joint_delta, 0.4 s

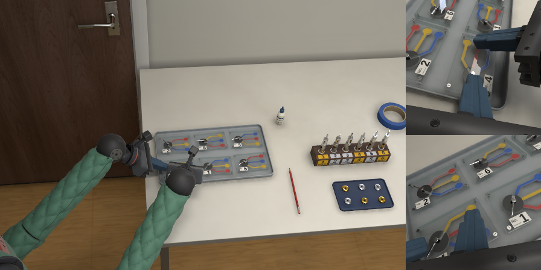R joints 9 -6 -15 105 13 -68 159, 778 34 29, 63 44 -64, 58 -82 0, 0. L joints 2 -3 -6 116 20 -74 153, 714 83 33, 63 -43 -65, -56 -83 0, 0. Torso joints 739. Camera 69 -636 1405, 47 41 -78, 70 -72 4

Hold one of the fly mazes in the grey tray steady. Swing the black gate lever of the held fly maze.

R501499500501498494501500 L501499500502499497501501
